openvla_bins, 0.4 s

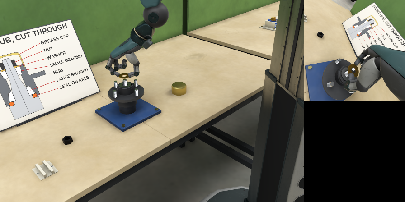R -93 -80 1062, 4 87 50, -97 -7 22, 18, tips 17 23 107, 17 68 108, 6 45 64. Base. Camera 599, -5 -86 -50

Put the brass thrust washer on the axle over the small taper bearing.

128 129 129 127 132 130 8 128 128 128 128 128 128 128 128 128 128 128 128
